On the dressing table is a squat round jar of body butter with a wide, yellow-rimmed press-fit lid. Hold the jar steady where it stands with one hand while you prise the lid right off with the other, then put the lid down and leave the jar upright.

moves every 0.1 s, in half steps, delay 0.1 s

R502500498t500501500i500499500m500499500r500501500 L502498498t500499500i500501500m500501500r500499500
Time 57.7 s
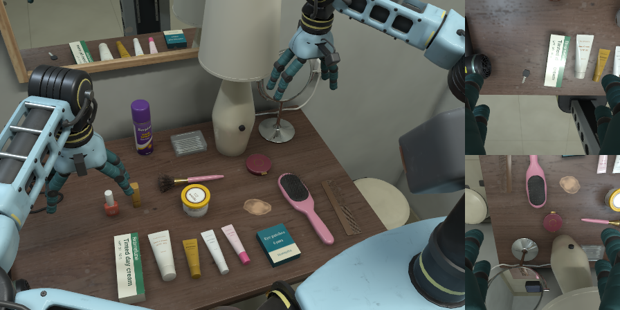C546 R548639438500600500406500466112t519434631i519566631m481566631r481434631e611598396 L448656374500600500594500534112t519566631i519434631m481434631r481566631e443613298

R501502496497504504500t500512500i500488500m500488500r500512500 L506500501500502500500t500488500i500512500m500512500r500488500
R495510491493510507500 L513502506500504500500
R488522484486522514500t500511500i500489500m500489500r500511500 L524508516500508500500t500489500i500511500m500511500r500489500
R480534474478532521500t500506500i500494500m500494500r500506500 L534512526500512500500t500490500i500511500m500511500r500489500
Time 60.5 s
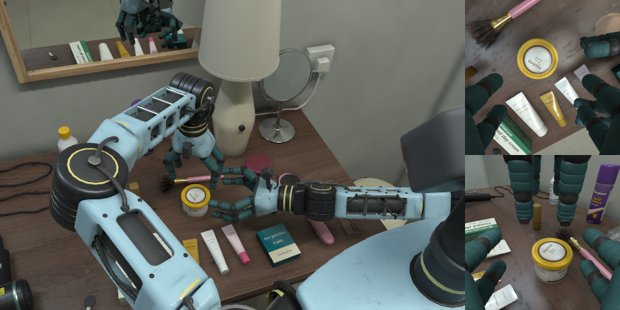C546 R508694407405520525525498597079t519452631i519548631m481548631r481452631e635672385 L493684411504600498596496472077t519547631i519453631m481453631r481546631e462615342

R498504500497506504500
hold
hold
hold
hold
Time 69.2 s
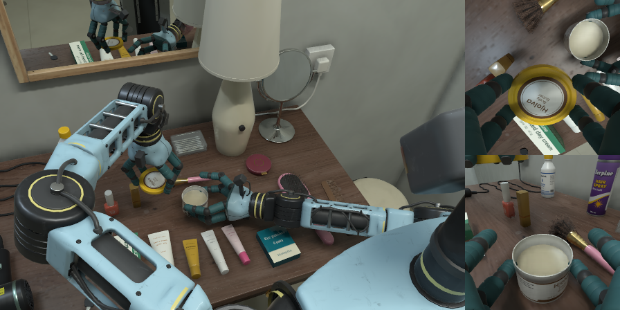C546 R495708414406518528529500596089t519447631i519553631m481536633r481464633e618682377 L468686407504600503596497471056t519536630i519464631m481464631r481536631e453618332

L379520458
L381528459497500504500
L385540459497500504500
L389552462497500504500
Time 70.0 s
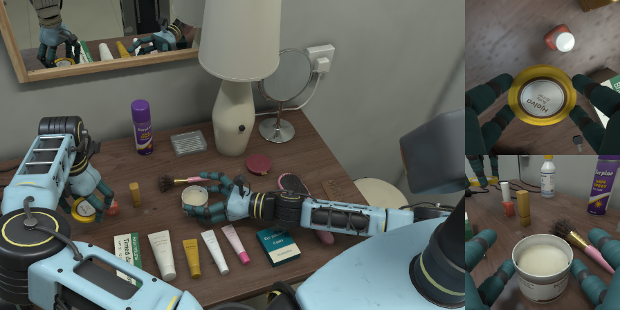C546 R495708414406518528529500596089t519447631i519553631m481536633r481464633e618682377 L433700396503600500596498471056t519536630i519464631m481464631r481536631e447625323

L475580490e509532520
L490568496e511528522
L496550497e509518520
L500534498e506514511
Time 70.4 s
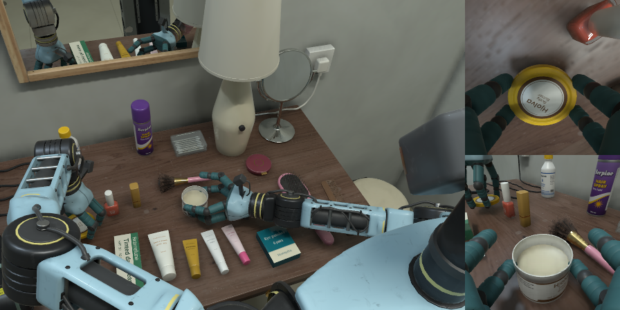C546 R495708414406518528529500596089t519447631i519553631m481536633r481464633e618682377 L428713394501600500596499471056t519536630i519464631m481464631r481536631e448631325

L502518498
hold
hold
hold
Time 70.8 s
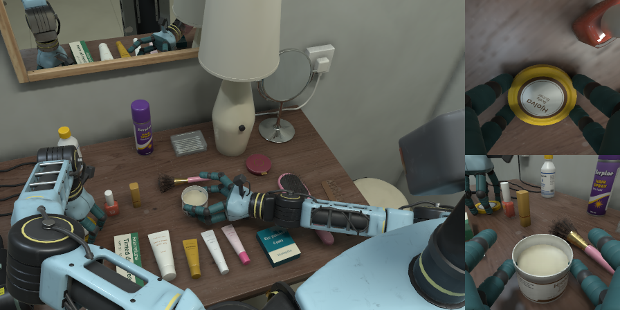C546 R495708414406518528529500596089t519447631i519553631m481536633r481464633e618682377 L428716394500600500596500471056t519536630i519464631m481464631r481536631e449632326

hold
Rt500504500i500495500m500500499r500500499 Lt500494500i500511499m500511499r500489499
Lt500499500i500500501m500499500r500499500
Rt500504500i500495500m500500499r500500499 Lt500502500i500498500m500498500r500502500
Rt500503500i500496500m500509499r500490499 Lt500504500i500496500m500496500r500504500
Ri500498500m500511499r500489499 Lt500510500i500491499m500491500r500510500
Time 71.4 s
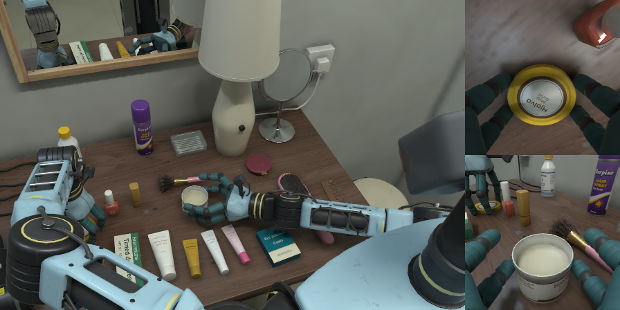C546 R494708414406518528529500596080t519451631i519548631m481538632r481462632e618682377 L428716394500600500596500471060t519538631i519461631m481461631r481538631e449632326

Rt500502500r500490499 Lt500510500i500491500m500491500
Rm500504500r500496500 Lt500506500i500494500m500494500r500506500
Rm500500499r500499500 Li500498500m500498500
R509494497m500499500r500501500 L502492498
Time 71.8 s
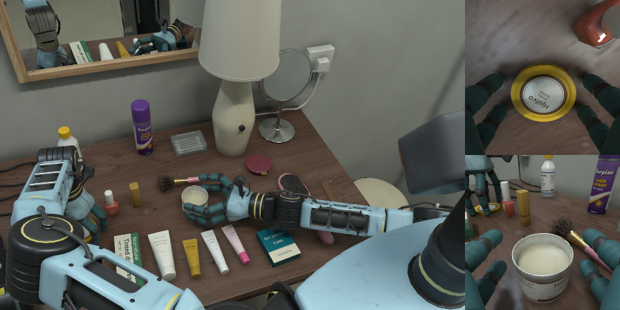C546 R494708414406518528529500596077t519454631i519547631m481548631r481452631e618682377 L428716394500600500596500471077t519547631i519453631m481453631r481546631e449632326

R519484493 L502478498t500499500
R538468488 L505454495
R560446481 L509426491
R575426476 L517402482
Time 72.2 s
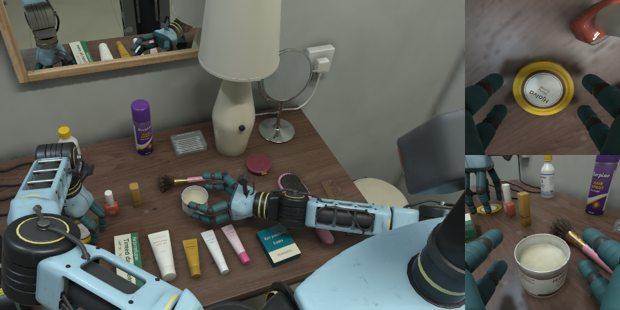C546 R498705413406518529529500596077t519454631i519547631m481547631r481453631e621681378 L428713394500600500596500471077t519546631i519454631m481453631r481546631e448631325

R585410473 L527390470
R583410475 L533396461
R571422477 L535416459498500500500
R549442484 L528444466
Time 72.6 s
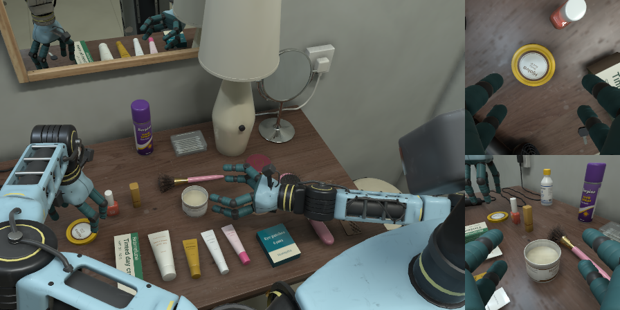C546 R510693410406519529529500596077t519454631i519547631m481547631r481453631e636675382 L432697390500600501596501471076t519546631i519454631m481453631r481546631e445624317

R528466490
L510486489
hold
hold
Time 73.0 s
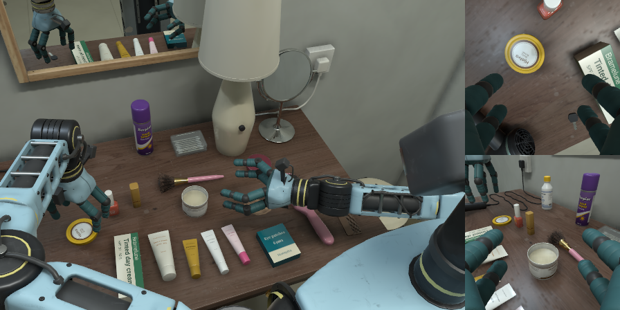C546 R515687408406519528529500596077t519454631i519547631m481547631r481453631e642671383 L434692387500600500596500471076t519546631i519454631m481453631r481546631e443622312

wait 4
R504500501 L502498500
hold
hold
hold
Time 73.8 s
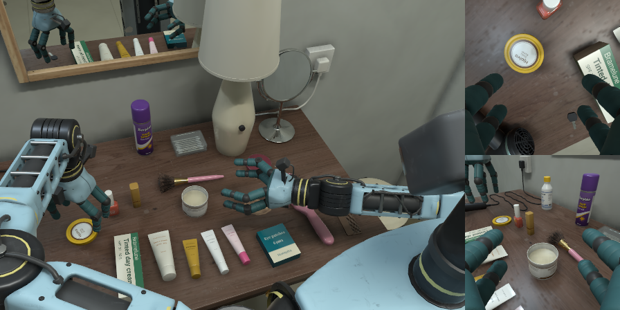C546 R515687408406518528529500596077t519454631i519547631m481547631r481453631e643671383 L434691387500600500596500471076t519546631i519454631m481453631r481546631e443622312

hold
hold
hold
hold
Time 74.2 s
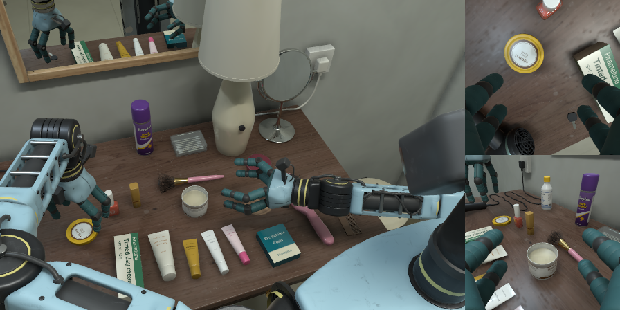C546 R515687408406518528529500596077t519454631i519547631m481547631r481453631e643671383 L434691387500600500596500471076t519546631i519454631m481453631r481546631e444622312

hold
hold
hold
hold
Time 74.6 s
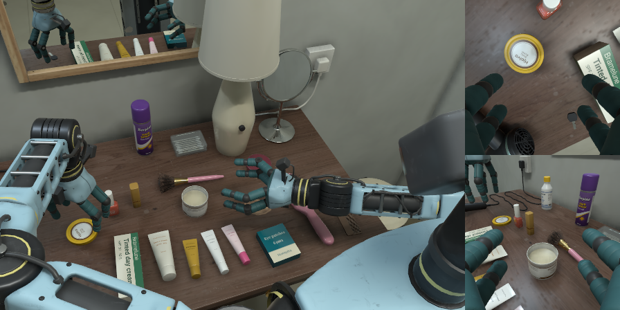C546 R515687408406518528529500596077t519454631i519547631m481547631r481453631e643671383 L434691387500600500596500471076t519546631i519454631m481453631r481546631e444622312

done
